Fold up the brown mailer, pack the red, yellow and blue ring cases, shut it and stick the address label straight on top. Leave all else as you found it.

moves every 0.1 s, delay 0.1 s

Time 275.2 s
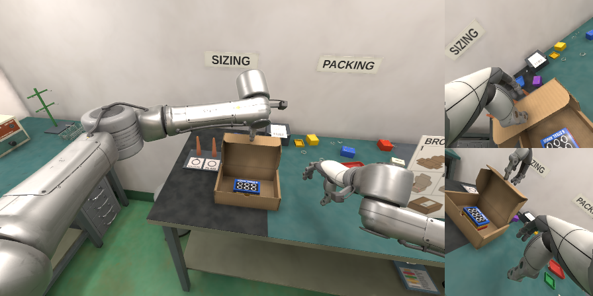C537 R573621358496598520482479596076t511505634i526596636m507597635r489543571e645580263 L528601403500600500484500401040t514477634i526421635m507421635r489456571e441561343 E509537

L497519492t500500501
L498512494
hold
hold
hold
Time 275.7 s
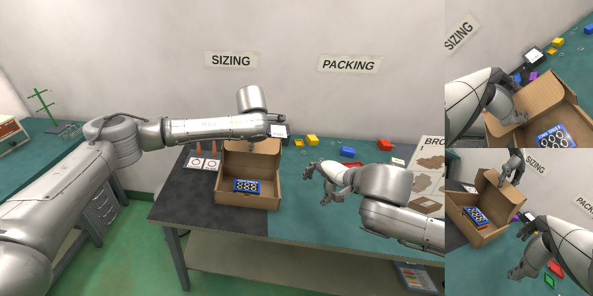C537 R573621358496598520482479596076t511505634i526596636m507597635r489543571e645580263 L527607401500600500484500401040t514477635i526421635m507421635r489456571e440565342 E509537

L496504487503500499500e494503500
L494507475506500499500
L493509468507500499500
L494510468507500499500t500499499i500501500m500501500
L494514469510500499500
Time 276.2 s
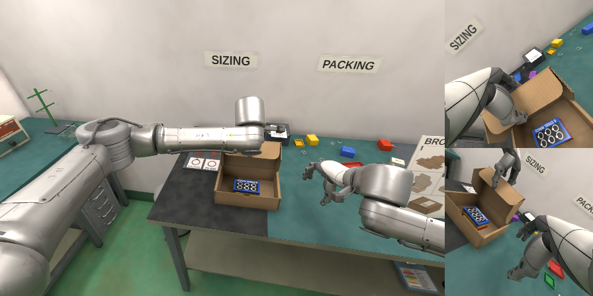C537 R573621358496598520482479596076t511505634i526596636m507597635r489543571e645580263 L526610393501600507484507401041t514478635i526420635m507420635r489456571e434567342 E509537

L495518471513500498500i500502500
L495522473514500498500m500502500e490525493
L495525475514500498500t500495500e493526492
L496525478513500498500t501490499i499505500m500505499r500500497e495525492
L497525481511500498500t501485497i499507499m500507498e497524492
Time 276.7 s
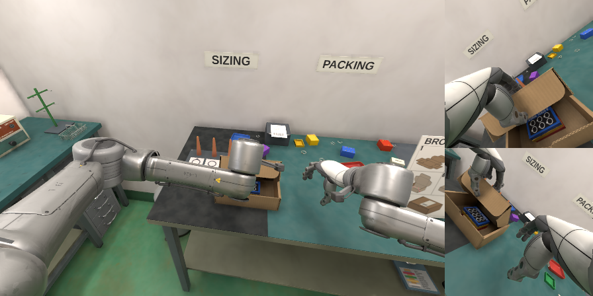C537 R573621358496598520482479596076t511505634i526596636m507597635r489543571e645580263 L524618381504596529485529406042t514478634i526420635m507420636r489456571e428579338 E509537

L497522485508500498500t500491498i499505499m500505498r500500497
L498519489505500499500t499497499i500502499m500502499r500500497
L498518491500500500500t499500500r500500497
L498515493496500501500t499501500i500499500m500500501r500500497
L498510495t499500500r500499498
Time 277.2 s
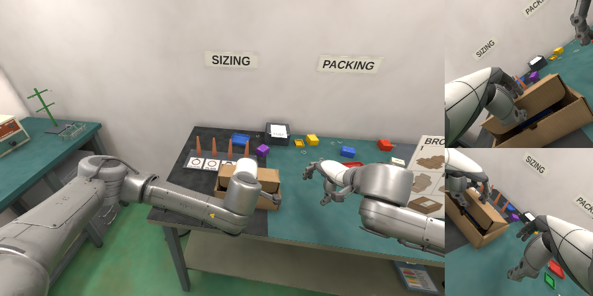C537 R573621358496598520482479596076t511505634i526596636m507597635r489543571e646580263 L523630374506591540486541410036t515474634i525423635m507422634r489456566e428589335 E509537

L499504498498500500500
Lt500499500i500499500m500500501r500500501
Lt500499500r500500502
hold
Lr500500502
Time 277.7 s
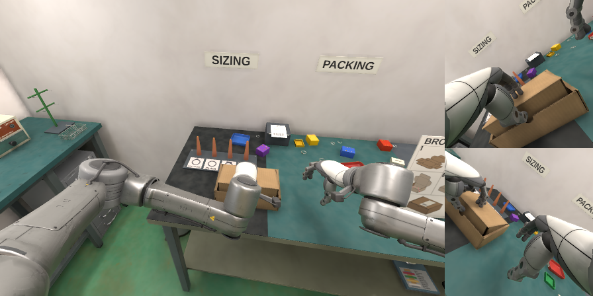C537 R573621358496598520482479596076t511505634i526596636m507597635r489543571e646580263 L523631373506592538486538409040t514478634i525422635m507421635r489456566e428590335 E509537

Lt500496499i500501500m500501499r500500501
L499499500499500500500
L499499500494500501500t500499500i500498501m500498500
L499497500490500502500t499506500i500492500m500493500r500501502e500489504
L499497500487500502500t498511500i500488500m500489501r500501504
L499497500487500502500t498510500m500490501
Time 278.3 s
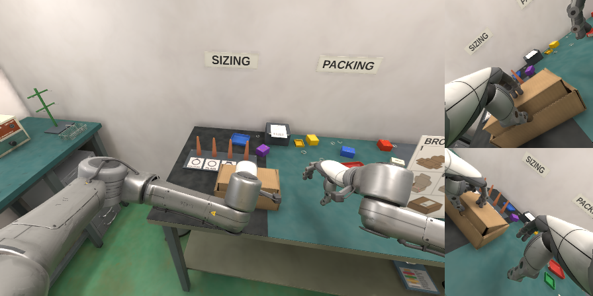C537 R573621358496598520482479596076t511505634i526596636m507597635r489543571e645580263 L523631373504596529485529405047t514480634i525417635m507417635r489456568e428587336 E509537

L499496499487500502500m500492500
L499495499487500502500m500496500
L499495498487500501500m500499500
L499497498487500501500m500501500e503487505
L499502498487501502500m500503500
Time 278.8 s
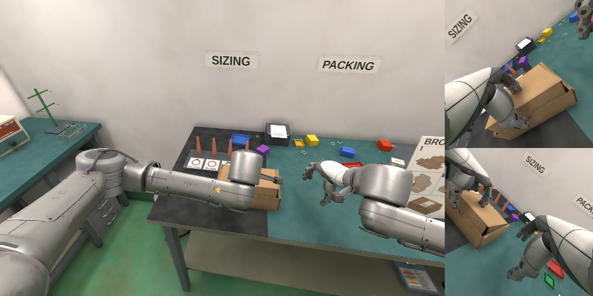C537 R573622358496598520482479596076t511505634i526596636m507597635r489543571e645580263 L523630372501600507485508401065t512489634i525410635m507406635r489457571e428583337 E509537

L499506497488500502500m500504500
L499509497493500501500m500505500
L498510497
L498511497m500505500
L498511498
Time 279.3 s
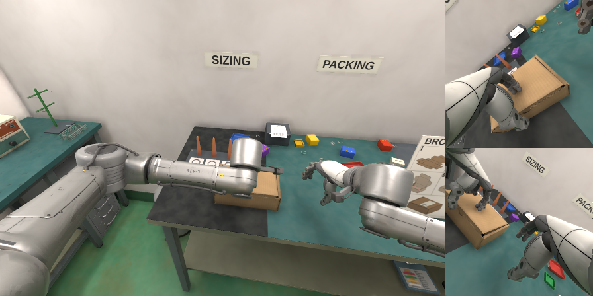C537 R573621358496598520482479596076t511505634i526596636m507597635r489543571e645580263 L523633370499600492484492402064t512489634i525410635m507408635r489457571e430581338 E509537

hold
Lm501500500
hold
L498500499
L498491497504500499500m500498501
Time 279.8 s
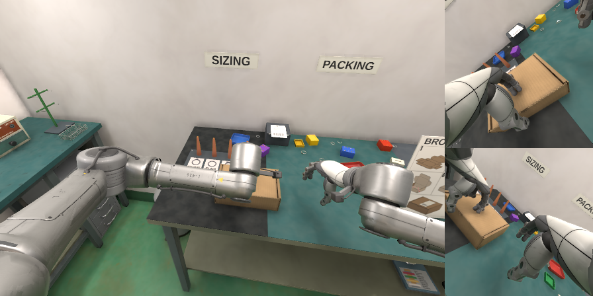C537 R573621358496598520482479596076t511505634i526596636m507597635r489543571e645580263 L523635370499600492484492402062t512489634i525410635m507412635r489457571e430583338 E509537

L497480496509500499500i500500501
L497472496512500498500m499498500
L497472496511500498500
L498482497507500499500
hold
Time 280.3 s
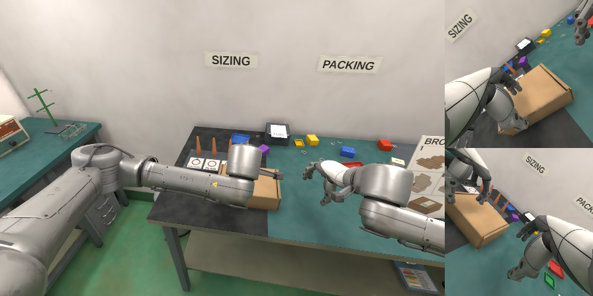C537 R573621358496598520482479596076t511505634i526596636m507597635r489543571e646580263 L522625369502600508484508402064t512489634i525409636m507409635r489457571e427581338 E509537

Li500500499
hold
R499498501501500499500t500501500m500498500 L497499499500501500500t500498500m500502500
R501497513506504499500t501504500i500497500m500495500 L489498498500507500500t501495500i500503500m500505500
R503496526511508499500t501507500i500493500m500491500 L481498497500514500500t501492500i500507500m500509500e469490496
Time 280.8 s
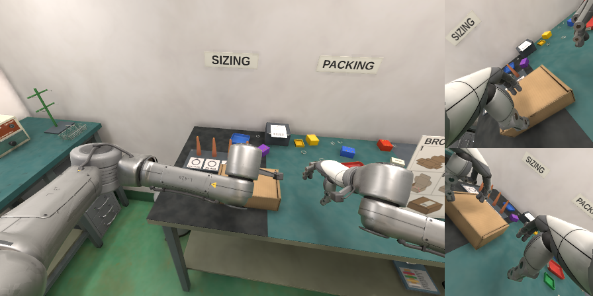C537 R573621359497598522483478596075t511505634i526596636m507596635r489543571e645580263 L521624369502600509483509402063t512488634i525409635m507410635r489457571e427580338 E509537

R503496533514511499500t502510500i500490500m500490500 L476497497500517499500t502490500i500510500m500510500
R504495535515511499500t502511500i500490500m500489500e482530513 L475497497500518499500t502489500i500511500m500511500
R504495535516511499500t502510500i500490500m500489500e480529513 L476497496500518499500t502490500i500511500m500511500
R505495534516511499500t502510500i500490500m500489500 L477496496500519500500t502491500i500511500m500511500
R505496534516511499500t502509500i500494500m500495500 L476497496500519500500t501492500i500504500m500505500
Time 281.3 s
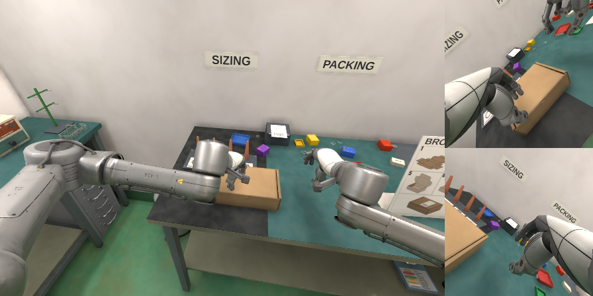C537 R576619379505588547501453588043t514520634i526581636m507578635r489543571e636596270 L509623368505600508450510414030t515473634i526426635m506428635r489457571e404574332 E509537

R504496535515511499500t501504500i500494500m500496500 L476497497500518499500t500497500i500504500m500504500
R504496536515512499500t500503500i500495500e470527519 L476497497500518499500t500497500i500503500
R504496536516512499500t500499500i500498500m500499500e469523520 L476497497500518499500t500494498i500504499m500505498r500500499
R504496535516511498500t501508499i499495499m500495499r500500499 L476497497500518500500t500500501i500501500m500501500r500500501
R504496532515510499500t500501500i500499500m500499500r500500501 L479496497500517500500t500498500i500501500m500501500r499500500
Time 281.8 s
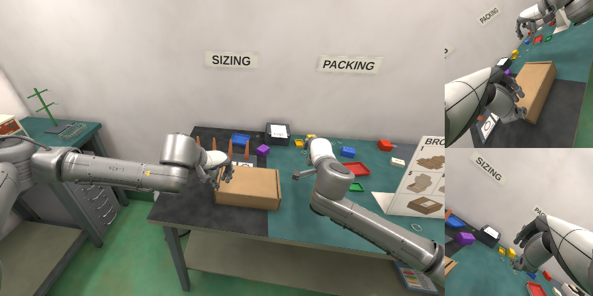C537 R580616399518573566516432571032t515526634i526574636m506574635r489543571e622608279 L497622366508599507425510435017t516466633i525431635m506433634r489457571e388565324 E509537

R502497520510507499500t500502500i500498500m500499500r500500501 L487497498500511499500t501490497i499505499m500504498r500500498
R501498507i500501500m500502500r500500501 L495498498t500499500i500499500m500499500r500500499
Ri500501500 Lt500503501i500499501r500500501
Rm500501500
Lr500500501
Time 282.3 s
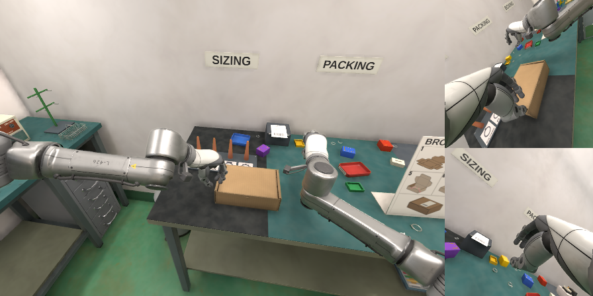C537 R581615405522567571520426564029t515528634i526573636m507574635r489543572e616611282 L494621366509599506419511442018t516466634i525431635m507432635r489457571e384561322 E509537

Lt500501500
hold
R501499499 L501500499
hold
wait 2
Re501496503
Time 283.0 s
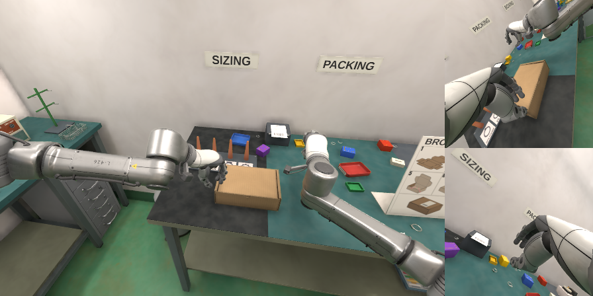C537 R581615405522567571520426564030t515528634i526574636m507574635r489543572e616611281 L494622366509599506419511442020t516467634i525431636m507432635r489457572e384562322 E509537

R499499499e509484507
Re515471511
Re517464514
Re516461514
Re512461515
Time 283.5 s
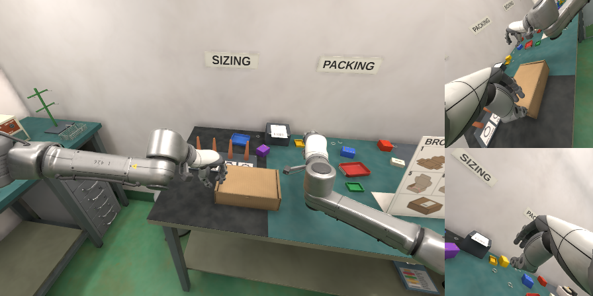C537 R581615405523566571520425563030t515528634i526574636m507574635r489543572e622601285 L494622366509599506419511442020t516467634i525431636m507432635r489457572e384561322 E509537

Re509461515
Re506462515
Re503473511 L500499499
hold
R500499498
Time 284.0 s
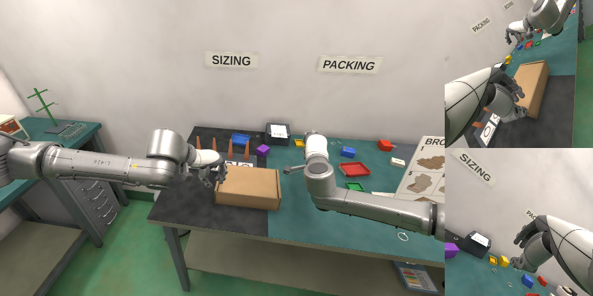C537 R581615405522566571520425563030t515528634i526574636m507574635r489543572e626583292 L494622366509599506419511442020t516467634i525431636m507432635r489457572e385561322 E509537

hold
hold
hold
B506497504
B516492512
B529487520
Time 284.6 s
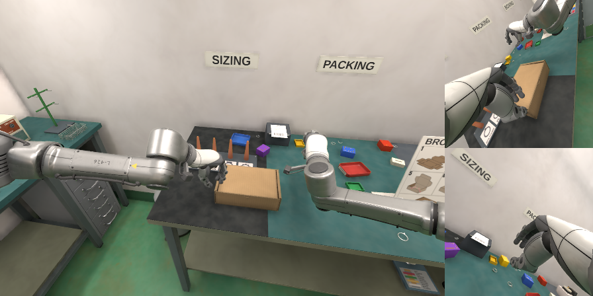C537 R581615405523567571520425564030t515528634i526574636m507574635r489543572e627582295 L494621366509599506419511442020t516467634i525431636m507432635r489457572e385562324 E509537

B538483526
B544480530
B545479532
B542481529
B534485524
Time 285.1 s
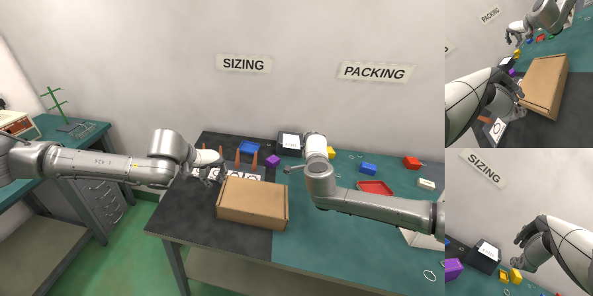C537 R581616405522567571520426564030t515528634i526574636m507574635r489543572e626582291 L494622366509599506419511442020t516467634i525431636m507432635r489457571e384561322 E509537

B522490516
hold
hold
hold
R499501498 B501500501
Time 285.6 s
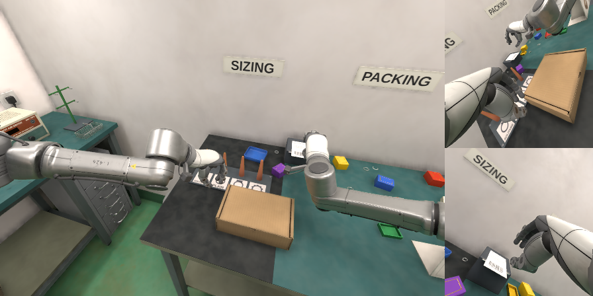C537 R581615404522567571520426564030t515528634i526574636m507574635r489543572e626582291 L494621365509599506419511442020t516467634i525431636m507432635r489457571e384561321 E509537

R500507501
R500512500
R500512496500501500500
R499506494
R499500496
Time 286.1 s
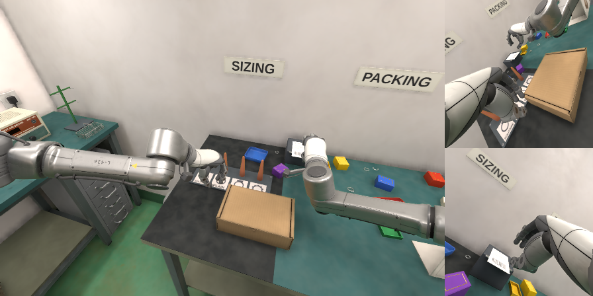C537 R581619403523567571520426564030t515528634i526574636m507574635r489543572e626585291 L494622366509599506419511442020t516467634i525431636m507432635r489457571e384561322 E509537

hold
hold
hold
hold
R501498498
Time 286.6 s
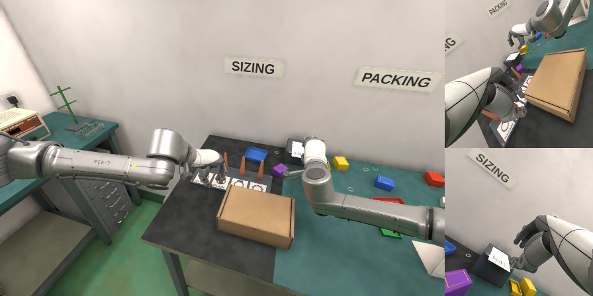C537 R580620403523567571520426564030t515528634i526574636m507574635r489543572e626585291 L494622366509599506419511442020t516467634i525431636m507432635r489457571e384561322 E509537

hold
hold
hold
R505510510
R509521521e487508509
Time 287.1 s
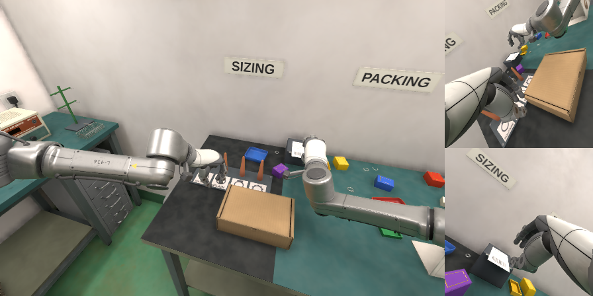C537 R581620403523567571520426564030t515528634i526574636m507574635r489543572e626585291 L494621366509599506419511442020t516467634i525431636m507432635r489457571e384561322 E509537

R509527522e484511510
R507526516e485512508
R503526508
R502524504
R502515504
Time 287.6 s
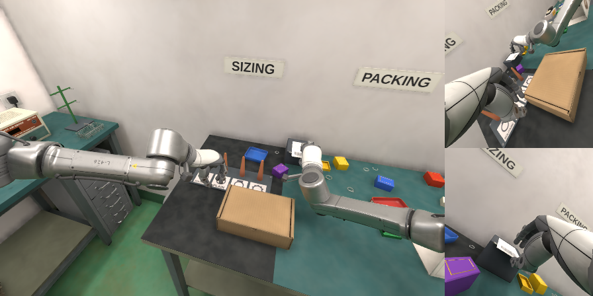C537 R584634412523567571520426564030t515528634i526574636m507574635r489543572e620591294 L494622366509599506419511442020t516467634i525431636m507432635r489457571e384561322 E509537

R503505507
R503500508
R503499508
R501499505
hold
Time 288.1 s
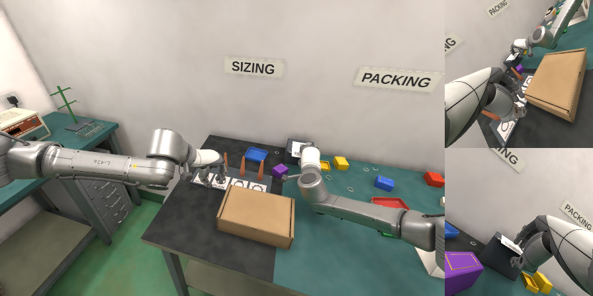C537 R586637416523567571520426564030t515528634i526574636m507574635r489543572e617593295 L494622366509599506419511442020t516467634i525431636m507432635r489457571e385561322 E509537

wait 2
Rt500503500i500496500m500497500
Rt501504500i500494500m500496500
Rt501504500i500494500m500495500
Rt501504500i500494499m500495500
Ri500494499m500495500
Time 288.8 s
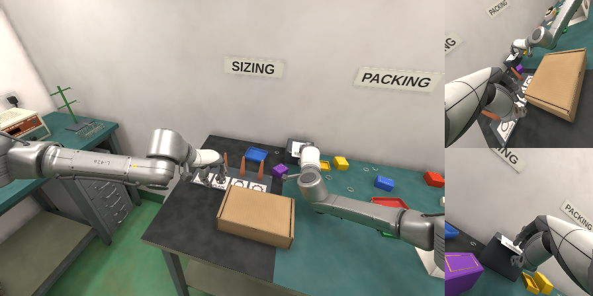C537 R586637417523567571520426564022t515531634i526568636m506570635r489543572e616593296 L494622366509599506419511442020t516467634i525431636m507432635r489457571e384561322 E509537

Rt500503500i500494500m500495500
Rt501503500m500495500
Rt501504500i500496500m500495500
Ri500495500m500495500
Rt501504500i500495500m500495500
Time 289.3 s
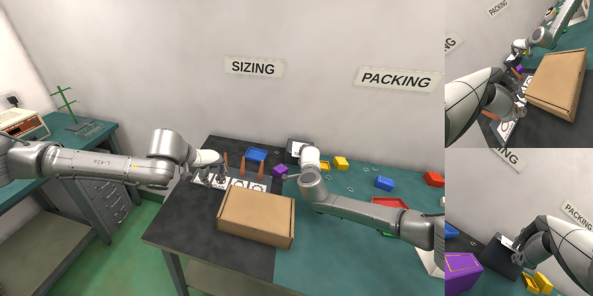C537 R586637417523567571520426564010t516536634i526561636m506563635r489543572e616593296 L494621366509599506419511442020t516467634i525431636m507432635r489457571e384561322 E509537

Rt501504500i499500500m500498500
Rt501505500i500501499m500500499
Rt500503499i499496499m500498499
Rt501507498i499493499m500495498r500500498
Rt501508497i499492498m500494498r500500497
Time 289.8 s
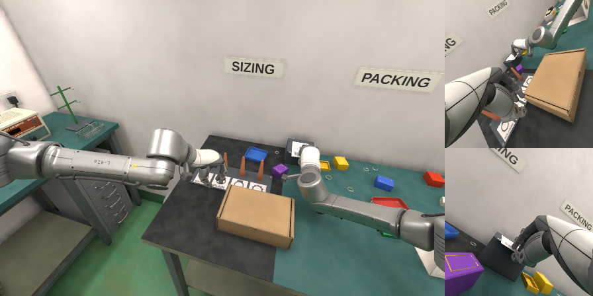C537 R586637416523567571520426564006t516538635i526560636m507561635r489543572e616593296 L494621366509599506419511442020t516467634i525431636m507432635r489457571e385561322 E509537

Rt501508497i499495498m500496498r500500497
Rt501508497r500500497
Rt501507498r500500497
Rm500496499
Rr500501498
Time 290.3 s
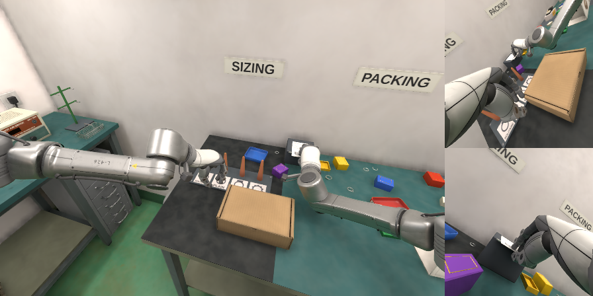C537 R586636417523567571520425563004t517538634i526557636m507559635r489544567e616593296 L494622366509599506419511442020t516467634i525431636m507432635r489457571e385561322 E509537

Rt501509498r500501498
Rt501510497i499494498m499495498r500501498
R500501499t501511497r500501497
Rt501511496i498493497m499494497
Rt501512496r500501497
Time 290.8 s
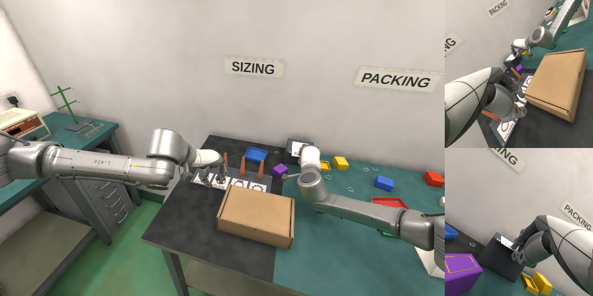C537 R586636417523566571520425563003t517539634i526557636m507559635r489545564e616593296 L494621366509599506419511442020t516467634i525431636m507432635r489457571e385561323 E509537

Rt501511496
Rt501511496r500501498
Rt500510497m500493497
Rt500510497i498492497
Rt500510497
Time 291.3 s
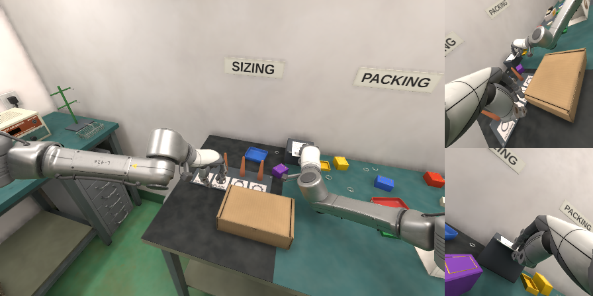C537 R586636417523566571520425563002t517540633i525557635m507559635r489546561e616593296 L494621366509599506419511442020t516467634i525431636m507432635r489457571e385561323 E509537

R500499498t500510497
R499495498t500510497
R499492496t500509497e502494502
R498489495t500509497
R498487493t499508497m499496498
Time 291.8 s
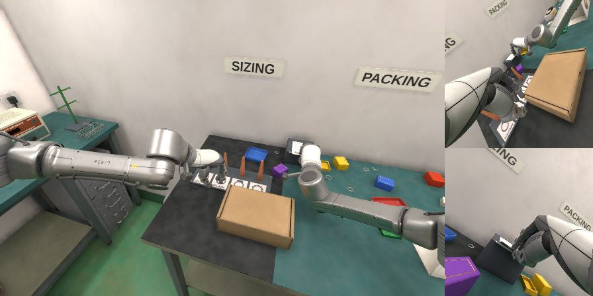C537 R586634416523567571520425563000t517542633i525556635m507556634r489546560e617592295 L494622366509599506419511442020t516467634i525431636m507432635r489457571e384561322 E509537

R498486492t499507498
R498486492t499507498i499495498
R498484491t499506498
R497481489t498504499m500499500
R496478487t498503499i500497499e508489498
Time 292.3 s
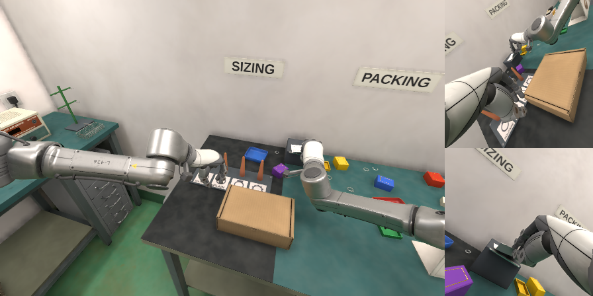C537 R585627412523567571520426564000t517543633i525555635m506556634r489546560e621589294 L494622366509599506419511442020t516467634i525431636m507432635r489457571e384561322 E509537

R495476485t498503499e509487498
R495475484t498504498e509488497
R495473483t498505498i499497499m500498499e509488496
R493470480t498507498i499496499e510487495
R494475481t497505498i499497499e508489496
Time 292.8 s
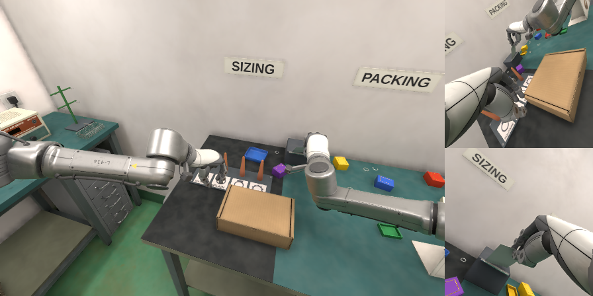C537 R582614404523567571520426564000t517542633i525554635m506556634r489546560e626583292 L494622366509599506419511442020t516467634i525431636m507432635r489457571e384562322 E509537

R497487489t497507498i499496499
Rt497507497i499496498m500497498
Rt497504499i499497499m500498499
R500499500t497504499
Rt497505499m500499500
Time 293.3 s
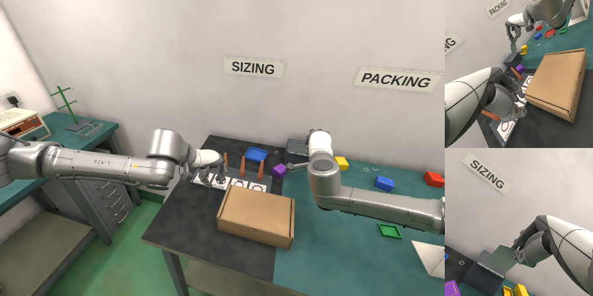C537 R581610401523567571520426564000t517542633i525554635m506556634r489546560e629580290 L494622366509599506419511442020t516467634i525431636m507432635r489457572e385562322 E509537

Rt497505498 B499500498
Rt497505498 B493505490
Rt496505498m500498499 B482515475
Rt496505498 B470526458
R496495495501500500500t496505498 B462534446
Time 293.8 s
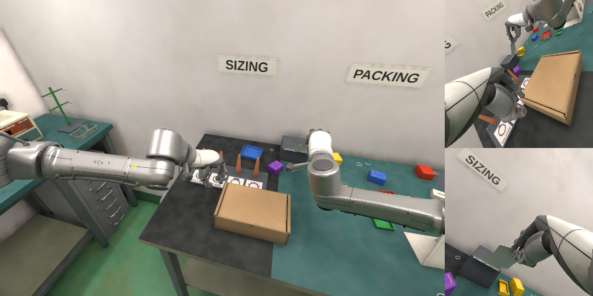C538 R580611400523567570521426564000t517542633i525554635m507556634r489546560e628579292 L493622365509599506419510442020t516467634i525431636m507432635r489457571e383561320 E509537

Rt496505499 B459536442
Rt496505499 B461535444
Rt496505499 B468528453
Rt496506498 B479518469
Rt496506498i499496499 B491508486
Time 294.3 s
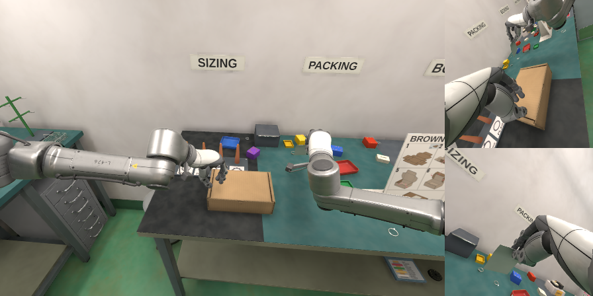C537 R581609402523566571520425563000t517542634i525554635m507556634r489546560e630580292 L494622367509599506419511442020t516467634i525431636m507432635r489457571e386562324 E509537

Rt496506498
Rt496506498
Rt496506498
Rt496506498
Rt496506498
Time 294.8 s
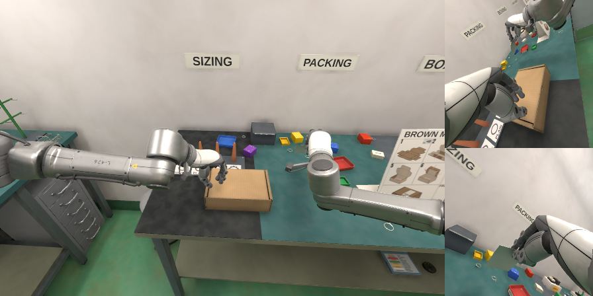C537 R581610401523567571521426564000t517542634i525554635m507556634r489546560e628580290 L494622366509599506419511442020t516467634i525431636m507432635r489457571e384562322 E509537

Rt496506498m500498500
Rt496506498
Rt496506498
Rt496507498m500497499
Rt496507498 Lt500499500i500502500
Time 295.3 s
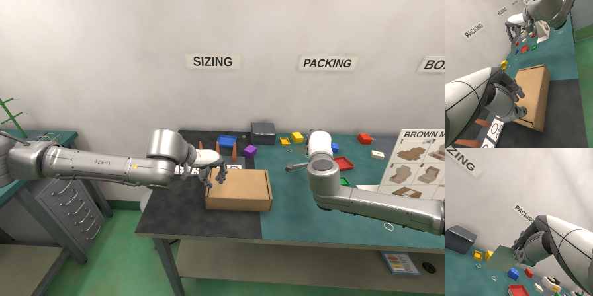C537 R581610401523567571521426564000t517542634i525554635m507556635r489546560e629580290 L494622366509599506419511442020t516467634i525431636m507432635r489457571e384562322 E509537

Rt496507498 L501501510500503500500t501496500i500505500m500503501
Rt496507498 L503504529501507499500t501495500i500506499m500504500
Rt496507498 L504507543501510499500t501495500i500507499m500505500
Rt496507498 L504507547501511499500t501495500i500506500m500506500
Rt496507498 L504506547501511499500t501496500
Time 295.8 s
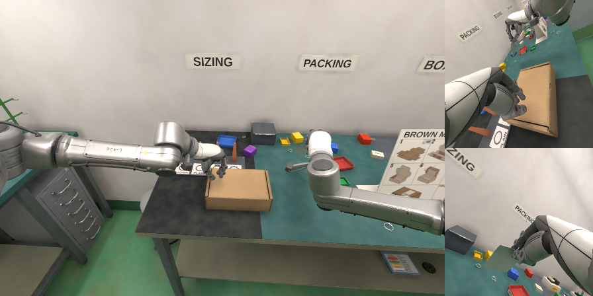C537 R581610401523567571521426563000t517542634i525554635m507556635r489546560e629580290 L495624379511599505413512451009t516462634i525438635m507436635r489457571e389559326 E509537

Rt496507498 L504505546502510499500t501496500i500505500m500505500
R487498493501499501500t496507497 L503503533502508499500t501496500i500505500m500506500
R468498484503498503500t496507497 L502501515t501496500
R453498478504497505500t496507497e485516509 Lt500498500i500501500m500501500
R449498476504497505500t496507497e482516511 L498498498t501488496i498507497m500506497r500500498
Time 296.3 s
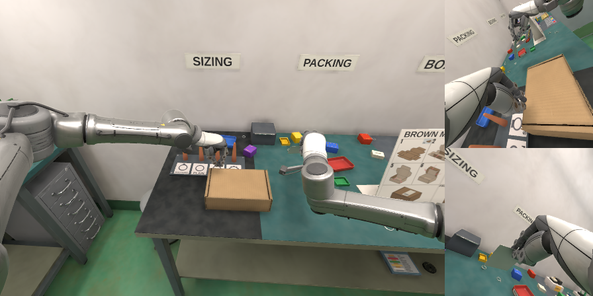C537 R572609397520566573522425562000t517542634i525554635m507556635r489546560e627582291 L497627395513599505408514463000t517457635i526444636m507444636r489457571e400553333 E509537

R450498477504497505500t496509497i499495498m500497498e478517513 Lt503474488i496514494m499512493r500500497
R450499477504497505500t496510496m500496498e476519512 Lt505462478i494520490m498519488r500500497
R450499478503497505500t496511496i499495498e474520512 Lt503471485i496516492m499512492r500500497
R451499478503497505500t496511496e472520512 Lt504482492i497512495m500504498r500500497
R450499477504497505500t496508497i499496499m499497499e470520512 Lt501494497i497508497m501494504r500500497
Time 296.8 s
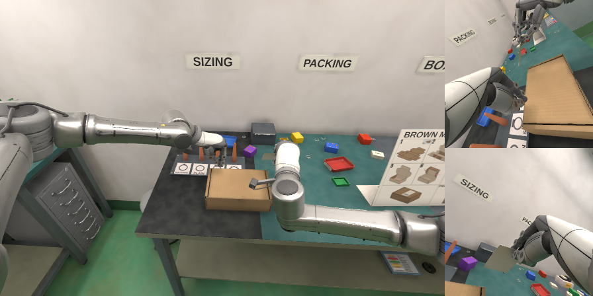C537 R546609386510562578525423558000t517542634i526553635m507556635r489546560e617591296 L497627395513599505408514463000t519448632i528444636m505458627r489457568e401553333 E509537

R450499477504497505500t496507498i499497499m499498499e468519512 Lt500502500i498504499m501490506r500500497
R455504479504497504500t496507498e469519509 Lt499505500i499503499m501491505r500499497
R463513483503498503500t496507498e472520504 Lt499504501r500499497
R477514488502499502500t496509497m500497499e481515501 Lm500493504r500498499
R491507494t497508497i500499500 Lm500493504r500499501
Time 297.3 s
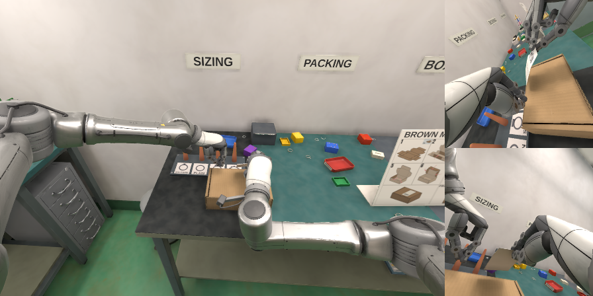C537 R523612376502557582529421555000t517541634i525552635m507556635r489546560e601602301 L497626395513599505408514463000t518452632i527443636m506453631r489456563e401553333 E509537

R499501498500499501500t497508497m500498499 Lr500500502
Rt497508497 Lt500503500
Rt496508498 Li499502499
Rt496507498 Lm500494503
Rt496507498m500497499
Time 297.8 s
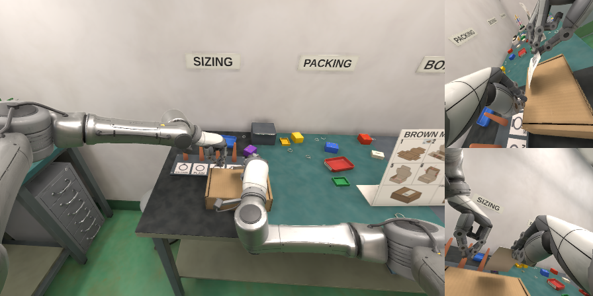C537 R522613376501557582529421555000t517542634i526553635m507556635r489546560e599603301 L497626395513599505408514463000t518452632i527443636m506452631r489455565e401553333 E509537

R500499500t496507497 L501499498i499502500
Rt496507497 Lm500494503r500500501
Rt496507497
Rt496507497 L501498498m500498501
Rt496507498
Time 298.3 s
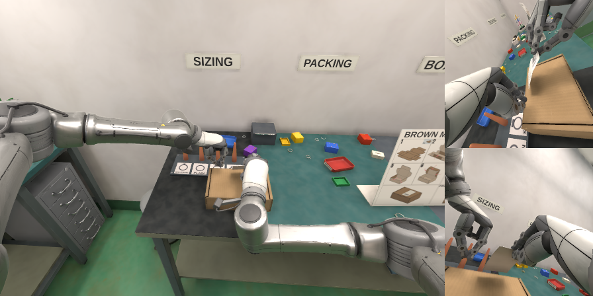C537 R522613376501557582529421555000t517542634i526553635m507555635r489546560e599603301 L497626395513599505408514463000t518455632i527444636m506445635r489455565e401553333 E509537

R501501498500501500500t497508498 Lt502490496i498506497m500505497
R501505499500503501500t497508498 Lt505475488i496514493m500512493
R500509499500504501500t497508497 Lt506472486i496515493m499513492r500499497
R500511499500505502500t496507497 Lt504483492i497510496m499507496
R500512499500505502500t496507497 Lt501493497i496504499m497502500
